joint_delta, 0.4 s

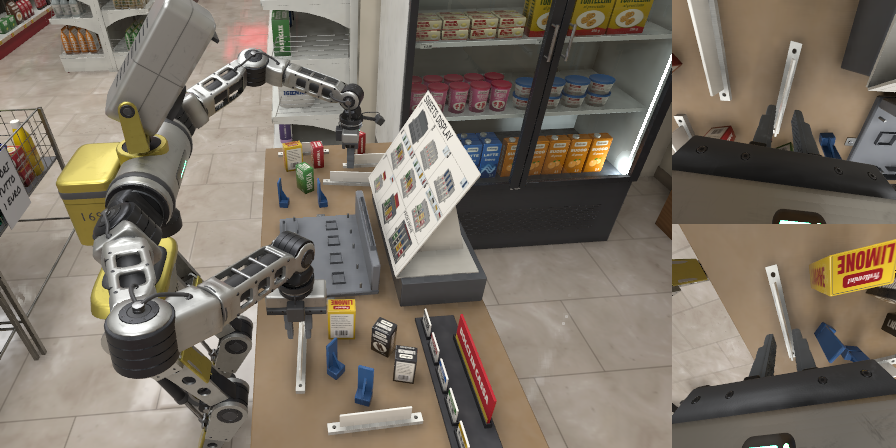R joints 118 72 -123 126 -87 80 -36, 345 -294 83, 0 0 -100, 100 -7 0, 24. L joints 110 48 -125 75 -71 75 10, 521 357 83, 0 0 -100, -17 -99 0, 23. Torso joints 404. Base. Camera 368 -940 844, 6 79 -61, 100 -9 -1

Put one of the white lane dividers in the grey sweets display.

R500499500500500500500500 L486499500496496487497500 B500500500
